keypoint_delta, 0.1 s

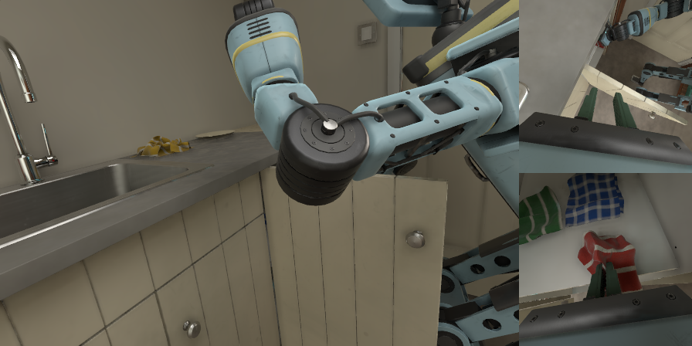R 105 495 1016, -55 75 37, 56 0 83, 5. L 47 50 633, 17 88 44, 93 0 -37, 30. Base. Camera 1064, -3 26 96, 99 12 0

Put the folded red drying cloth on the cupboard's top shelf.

R501509500500498505495498498 L500500500 B500500500
